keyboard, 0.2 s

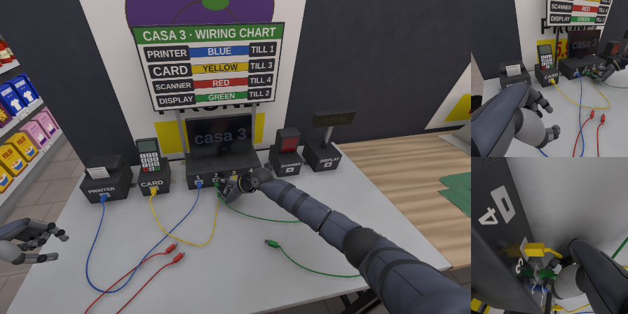R -68 587 547, -83 12 55, 3 98 -17, 0, tips 14 38 124, 16 60 126, 7 45 63, -10 43 56, -22 41 51. L -407 453 228, 64 76 11, 4 11 -99, 13, tips 14 -27 124, 15 -67 125, 7 -44 74, -10 -40 66, -21 -39 59. Base. Head -12 40. Camera 631, 0 64 77, 100 0 0

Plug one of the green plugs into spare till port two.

R> a1 w3 little 0 1 -1
